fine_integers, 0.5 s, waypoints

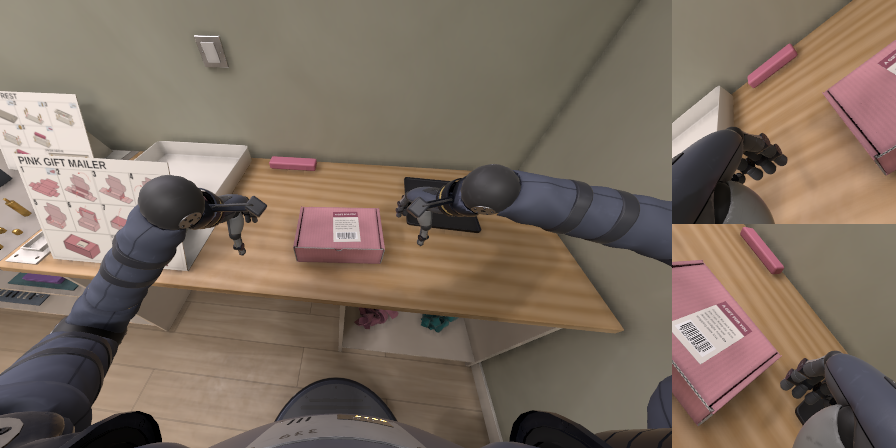R 483 -181 966, 1 1 -100, 96 30 1, 78, tips 15 1 125, 21 93 126, 4 93 125, -12 94 122, -27 93 108. L 455 205 972, 0 0 -100, -100 0 0, 78, tips 15 0 124, 21 -93 125, 4 -93 125, -12 -94 122, -27 -92 108. Base. Head 0 49. Camera 128 -1 1375, 66 0 -75, 0 -100 0
48294,-18144,96570,18614,25247,153,7762,1482,53,12473,2089,9320,12589,376,9310,12544,-1246,9358,12175,-2729,9326,10768,45539,20500,97217,-22217,22146,36,7808,1487,-31,12427,2100,-9343,12533,404,-9335,12532,-1243,-9395,12163,-2728,-9218,10810,0,0,0,-14,8488

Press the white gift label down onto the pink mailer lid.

45615,-20443,97166,22228,22197,11,7746,1490,63,12476,2087,9339,12587,380,9291,12542,-1241,9348,12150,-2749,9446,10715,45554,20529,97211,-22215,22139,31,7799,1498,-14,12426,2150,-9313,12558,411,-9368,12513,-1234,-9341,12135,-2739,-9383,10750,9,2,-12,-17,8488
